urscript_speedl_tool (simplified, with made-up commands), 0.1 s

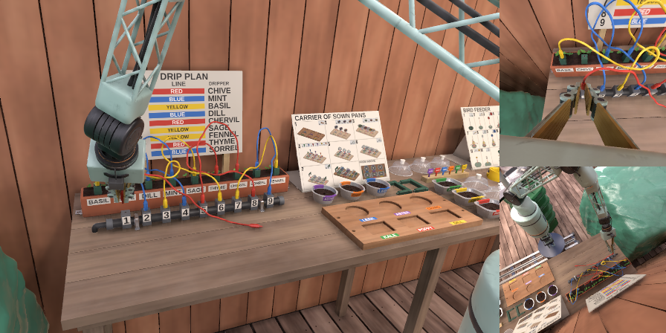R -329 476 892, -22 76 61, 97 10 22, 11. Base. Camera 602, 2 38 92, 100 -6 0

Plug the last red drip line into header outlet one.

speedl(in_tool([-0.050, 0.022, 0.071, 0.06, 0.02, -0.05]), a=5)
rq_move(255)
set_base([0.000, 0.000, 0.00])
